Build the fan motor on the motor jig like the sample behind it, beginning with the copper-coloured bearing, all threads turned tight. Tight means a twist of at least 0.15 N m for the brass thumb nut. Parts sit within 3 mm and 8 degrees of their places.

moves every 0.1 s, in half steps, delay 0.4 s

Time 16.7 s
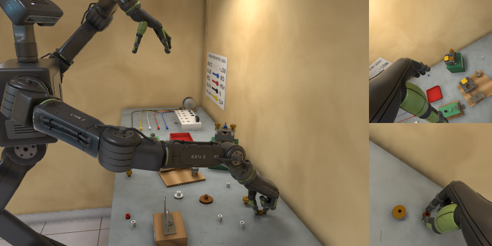C519 R557626432504600501600496509002t515534625i516558626m506544570r490540562l479540556e459565405 L467516507499600500404500471096t515512623i521394624m504394625r487393622l472396602e407489565

R400436470500476500500e435468398
R385452464500470500500e419472398
R380460461501468503500
R380464461501466503500
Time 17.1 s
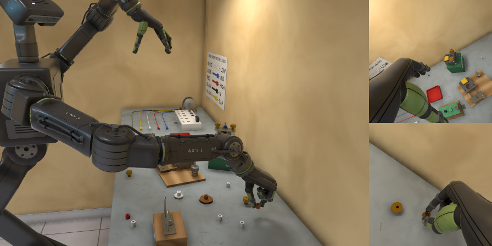C519 R552617430504600501599496515002t515534625i516558626m506544567r490541559l478540553e456562399 L468516507499600500404499471096t515512623i521394624m504394625r487393622l472396602e407489565

R381464464501464503500
R381464464502464501500
R382462462502466501500
R383464463501470503500
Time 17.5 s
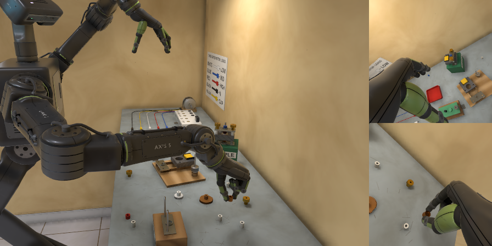C519 R528607422504600501593496535001t515534625i516558626m506544566r490541559l478541553e440555377 L467516506499600500404500471096t515512623i521394624m504394625r487393622l472396602e408489565

R391466465501476503500
R418480475502484501500e427478480
R449496485502492501500e456492492
R478502495e483496498
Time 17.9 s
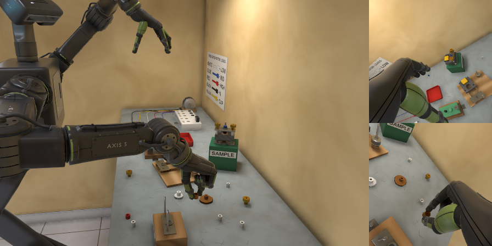C519 R504600413504600502582496557001t515534625i516558626m506544566r490541559l478541553e419547364 L467516507499600500404499471096t515512623i521394624m504394625r487393622l472396602e408489565

R492502498499498502500
R499498502
hold
hold
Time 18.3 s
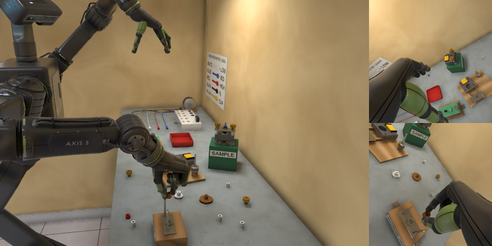C519 R488597408503600503576496565001t515534625i516558626m506544566r490541559l478541553e403541359 L467516507500600500404500470096t515512623i521394624m504394625r487393622l472396602e408489565

hold
R501520503
R504542502
R503554504
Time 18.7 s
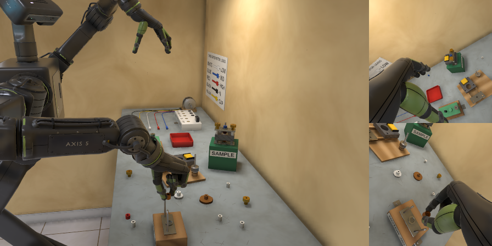C519 R489597408502600503575496566001t515534625i516558626m506544566r490541559l478541553e402541359 L468516507499600500404499471096t515512623i521394624m504394625r487393622l472396602e408489565

R501554503
R497546501
R497534501
R496518503
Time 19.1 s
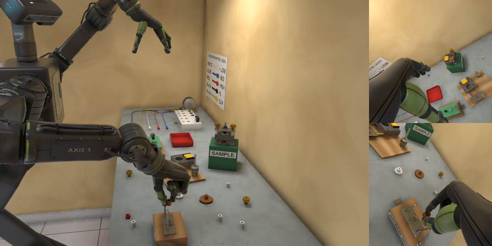C519 R489604408502600503575496566001t515534625i516558626m506544566r490541559l478541553e404541360 L467516507499600500404500471096t515512623i521394624m504394625r487393622l472396602e408489565

Rt499508498r500501499
hold
hold
R499506502
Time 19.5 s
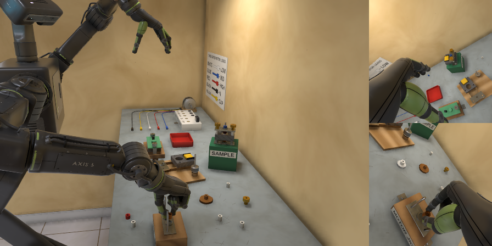C519 R489613408502600503575496566001t515534625i516558626m506544566r490541559l478541553e406542360 L468516506499600500404500471096t515512623i521394624m504394625r487393622l472396602e408489565

R499512502
R498512504
R498508504
R498506504
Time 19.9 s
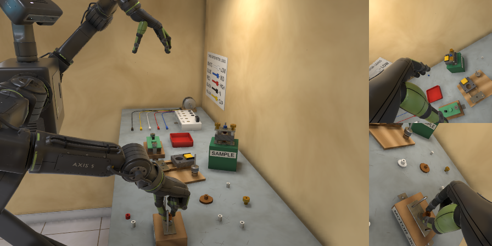C519 R489614409502600503575496566001t514534625i516558626m506544566r490542558l478541553e406542360 L467516507499600500404500471096t515512623i521394624m504394625r487393622l472396602e408489565

R497504501
Rt501508497
hold
R499502502
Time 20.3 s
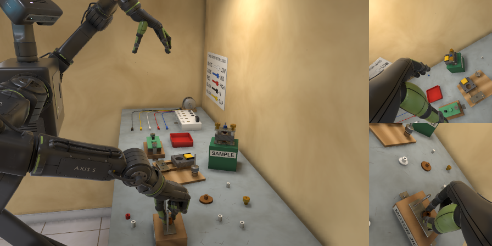C519 R489617409502600503575496566002t514534625i516558626m506544566r490542558l478541553e408543360 L468516507499600500404499470096t515512623i521394624m504394625r487393622l472396602e408489565

hold
Rt501506499i501495498
Rt500502500i500498500
Rt500499500i500501500
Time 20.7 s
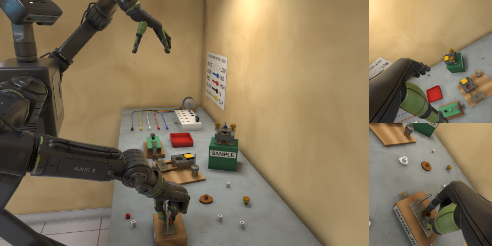C519 R489617409503600503575496566002t514534624i516557626m506544566r490542558l478541553e408543360 L467516507499600500404500471096t515512623i521394624m504394625r487393622l472396602e408489565

Rt500497500i500504500
Rt500495500i499505500
Rt500491499i499511499m500500502r500500502l500500502
Rt501492499i499508499m500501504r500500504l500500503
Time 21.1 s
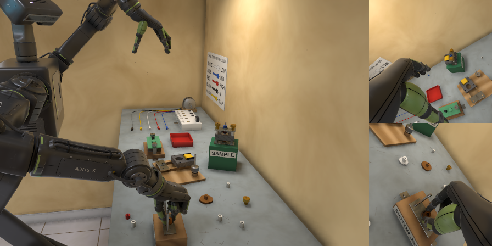C519 R490617409503600503575496566003t514533625i516558626m506544566r490542558l478541553e408543360 L467516507499600500404500471096t515512623i521394624m504394625r487393622l472396602e408489565

Ri500504499m500501504r500499503l500499503
Rt501501500m500501504r500500502
Rm500500502r500500502l500500502
Rm500500502l500500502
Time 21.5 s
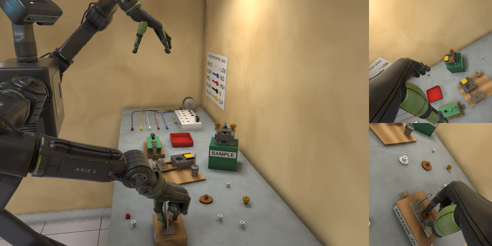C519 R490617409502600503575496566013t514527624i515565626m506544567r490542559l478541554e408543360 L468516506499600500404499471096t515512623i521394624m504394625r487393622l472396602e408489565

Rt500502500m500500502r499500502
Rr499500502l500500502
R497492501
R497472501m500499501l501500501
R498448504r500499501
R500426504m500499501
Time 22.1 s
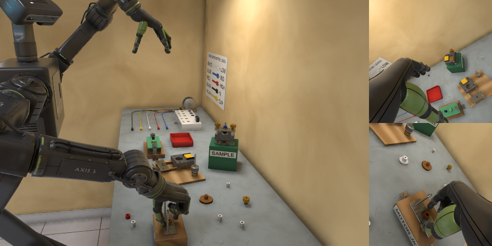C519 R490617409502600503575496566015t515526624i515567625m507545571r490542563l478540558e408543360 L468516507499600500404500471096t515512623i521394624m504394625r487393622l472396602e408489565

R505420512502502501500m500499501l500499501
R530436542504504502500r500499501
R555462574504504502500
R572488592504506505500
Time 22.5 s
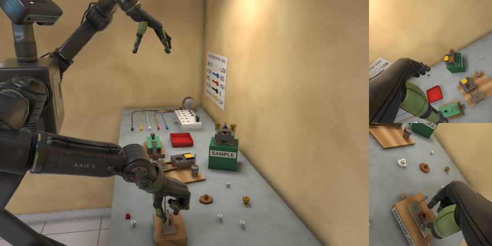C519 R490612409502600503575496566014t515527624i515567625m507544573r490541565l478540559e406542360 L468516506499600500404499471096t515512623i521394624m504394625r487393622l472396602e408489565

R578504598506508506500
R577512597507510504500
R572512597507510504500
R572512597507510504500
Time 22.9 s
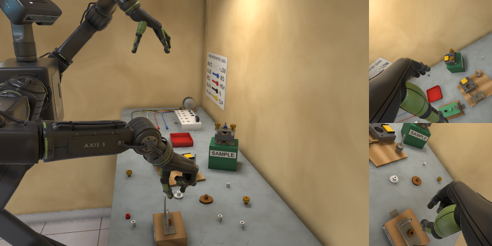C519 R496599417502600505577496564013t515527624i515567625m507543574r490540566l478539560e413544362 L467516506500600500404500470096t515512623i521394624m504394625r487393622l472396602e408489565

R573514595507512504500e583522573
R573516595508512502500
R573520595506510501500
R567538585506508501500
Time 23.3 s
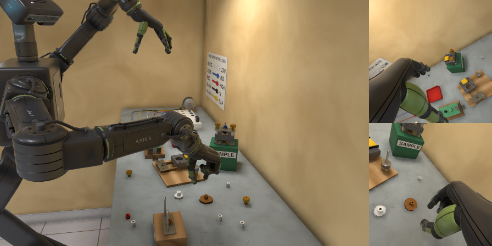C519 R513602438497599510581496558013t515527624i515567625m507543574r490540566l478539560e434553373 L468516507499600500404499470096t515512623i521394624m504394625r487393622l472396602e408489565

R556552572504506500500
R535560544503506499500
R514554519503504499500
R501532503
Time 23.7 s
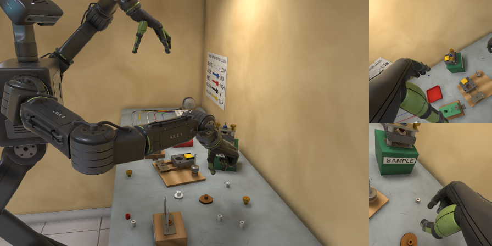C519 R529606459495599516586496552013t515527624i515567625m507543574r490540566l478539560e451558390 L468516507499600500404500471096t515512623i521394624m504394625r487393622l472396602e408489565

hold
hold
hold
R499498502
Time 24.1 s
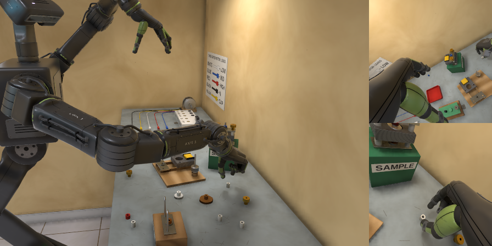C519 R537617470494598519588496548013t515527624i515567625m507543574r490540566l478539560e458565403 L468516507499600500404499470096t515512623i521394624m504394625r487393622l472396602e408489565

hold
R501502503t500503500i500498500r500500499l501500499
R504514502t500499500i500501500r501500500l501500500
R504524502497500501500t500503499i500497499m500500499r500500499l501500499
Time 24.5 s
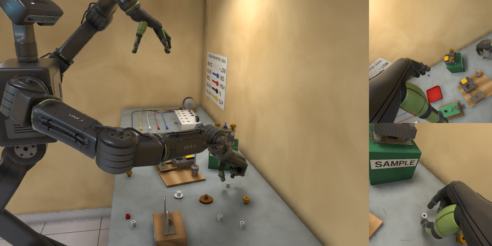C519 R537619469494598519588496548013t515527624i515567625m507543574r490540566l478539560e458565403 L467516506499600500404500471096t515512623i521394624m504394625r487393622l472396602e407489565

R501528503t500498500i500501500m500501500r500500501l501500500
R498520504l500501500
R497508501l500500501
hold
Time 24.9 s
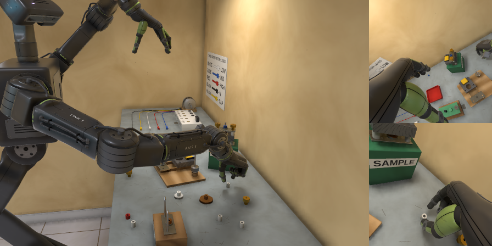C519 R538621470494598519588496548011t515528624i515566625m507543574r490540566l479539559e458566405 L468516507499600500404500470096t515512623i521394624m504394625r487393622l472396602e408489565

hold
Rr500500499
Rt500504500i500497500
hold
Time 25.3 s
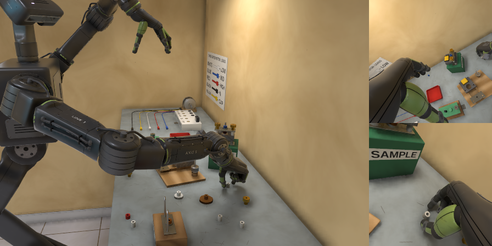C519 R538625470494598518588497548014t515527624i515567625m507544574r490540567l479539560e458568406 L468516507499600500404499471096t515512623i521394624m504394625r487393622l472396602e408489565

Ri500497500
Rt500503500i500497500
Rt500503500i500497500
Ri500497500
Rt499503500i500496500
